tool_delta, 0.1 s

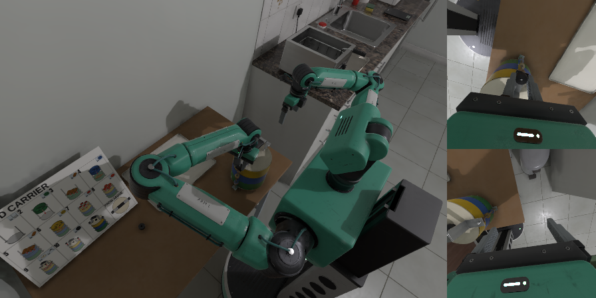R 360 783 846, 0 100 -1, 68 1 73, 110. L 136 853 605, 0 100 1, -86 0 50, 24. Base. Camera 1034, 6 78 63, 100 -8 0

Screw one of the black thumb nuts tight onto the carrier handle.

R500500500500500500500 L501500501500500557476 B500500500
